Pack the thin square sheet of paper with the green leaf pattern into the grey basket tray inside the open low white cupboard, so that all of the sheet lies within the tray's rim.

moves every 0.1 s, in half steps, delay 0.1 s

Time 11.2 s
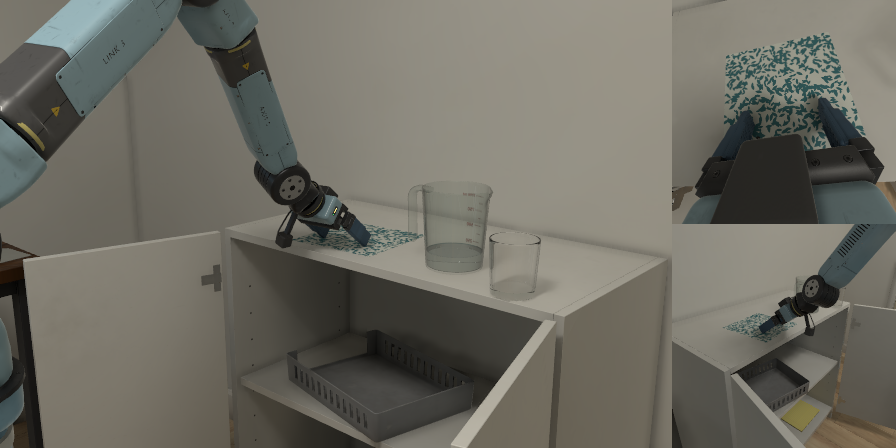C514 R505599621550563559577500436094e447475522

hold
R500508500497500501490
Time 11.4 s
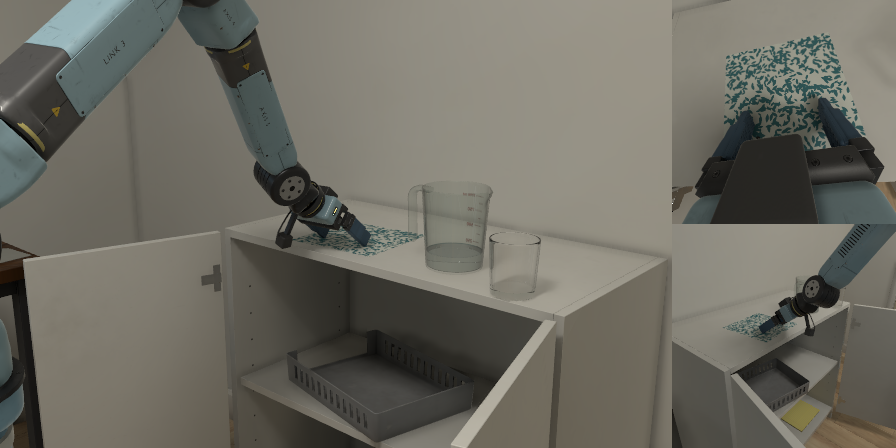C514 R505599621550563559577500436094e447475522

R500508500497500501490
R500508500499500502490
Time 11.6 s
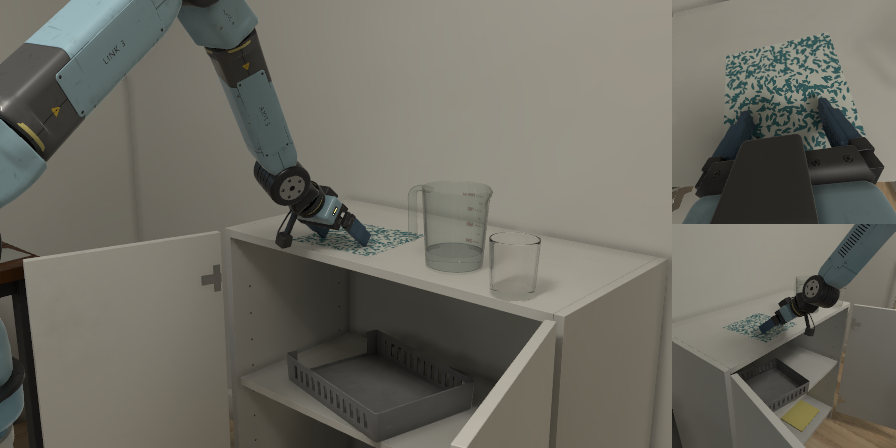C514 R505599621550563559577500436089e446475522

R500508500500500500490
R498508499498500499490
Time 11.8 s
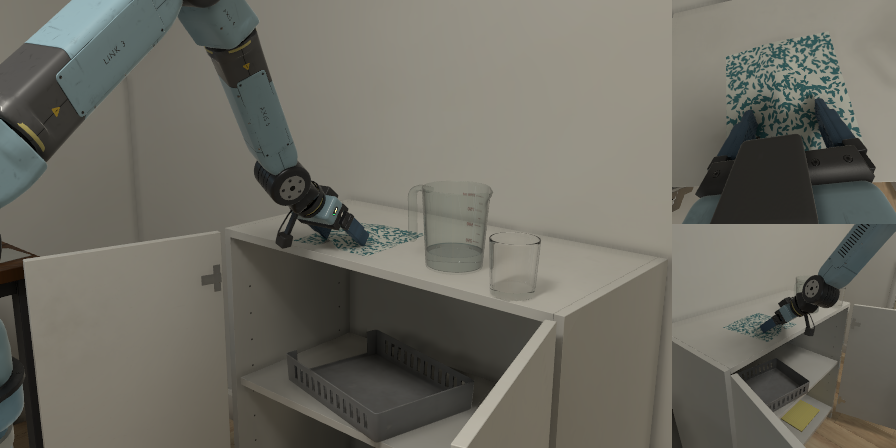C514 R505599621550563559576500436084e447475522

R498508499497500501490
R501508498497500501497
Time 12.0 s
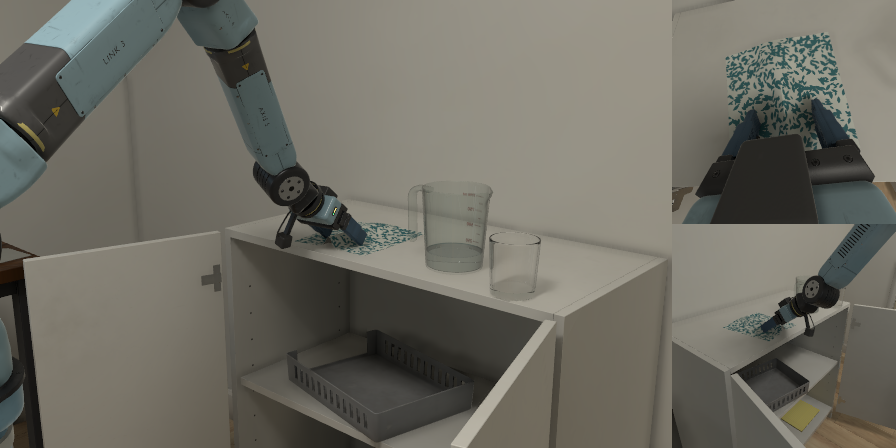C514 R505599621550563559576500436075e446475522

hold
R500508500497500501497
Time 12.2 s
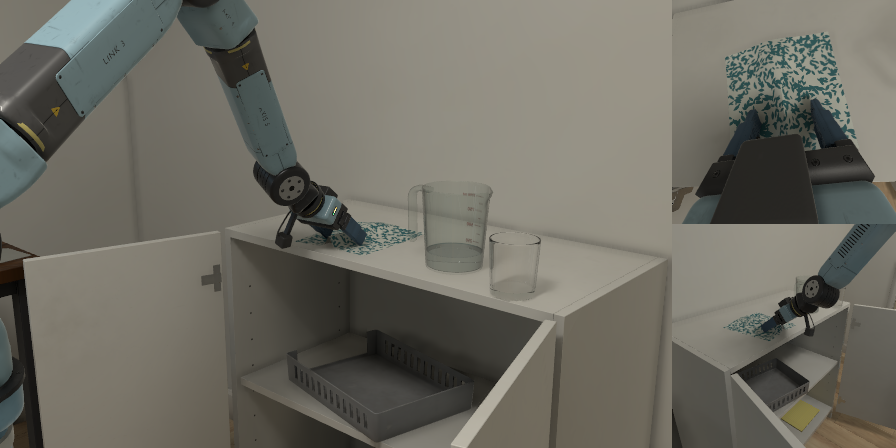C514 R505599621550563559576500436073e446475522

hold
hold
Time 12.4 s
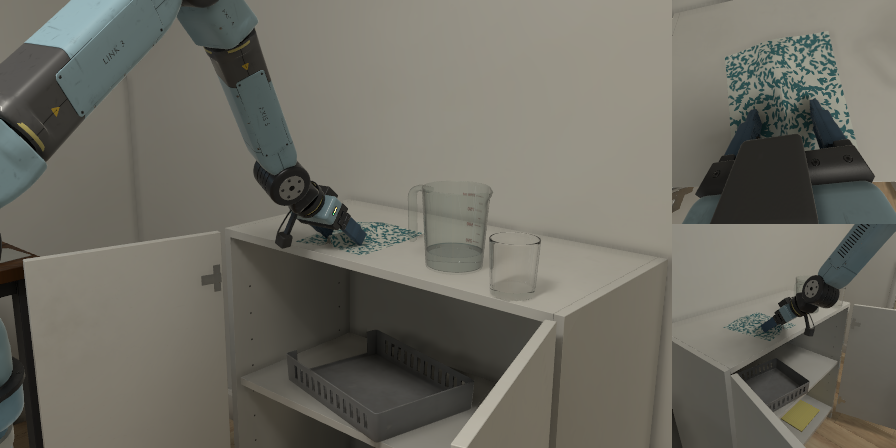C514 R505599621550563559576500435071e446475523

hold
R501508498499500502490
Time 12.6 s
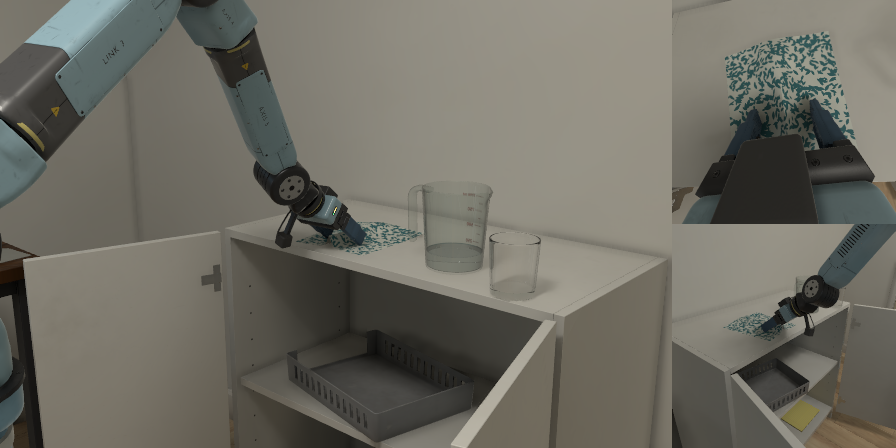C514 R505599621550563559576500435071e446475523

R501508498499500502490
R498508499497500501490
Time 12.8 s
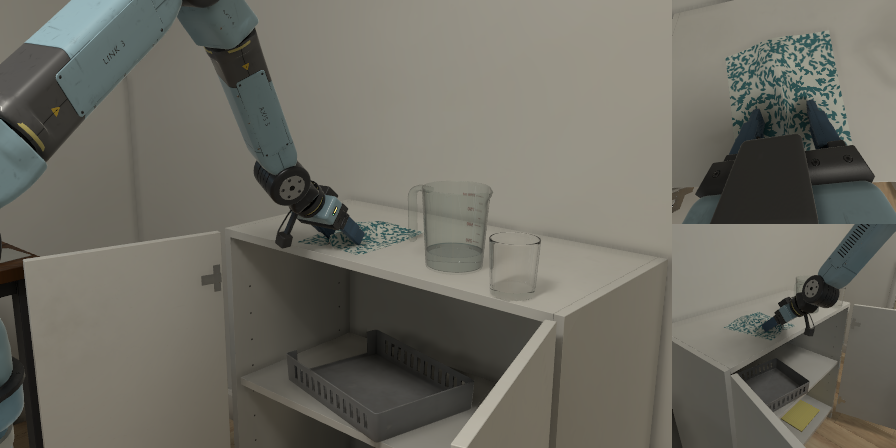C514 R505599621550563559576500435057e447475522

R498508499497500501490
R498508499497500501490
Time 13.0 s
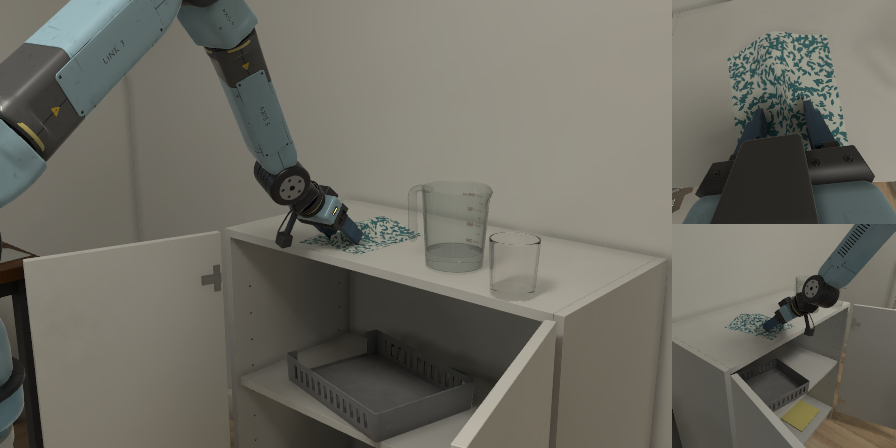C514 R505598621550563559576500435052e446475523

R501508498499500502490
R498510499499498502490
